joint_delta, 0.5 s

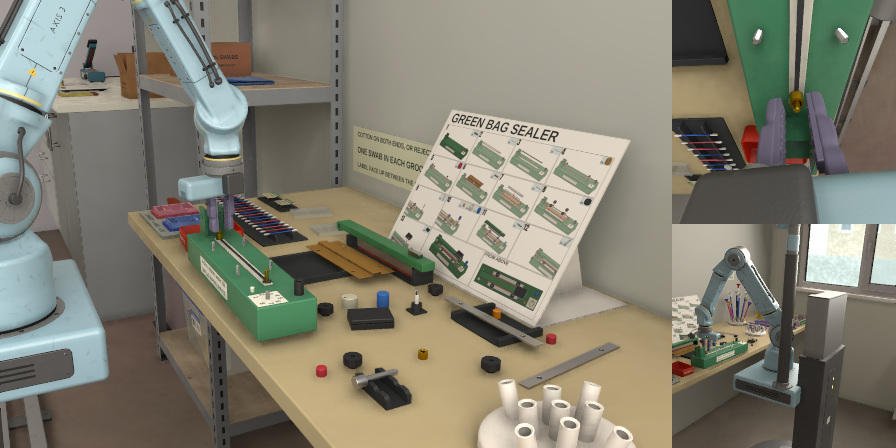R joints -35 27 -20 128 12 31 70, 429 125 89, 0 0 -100, -98 -19 0, 18. Torso joints 457. Base. Camera 79 -977 417, 44 85 -28, 89 -46 0

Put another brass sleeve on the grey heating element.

R677496514472461537306503
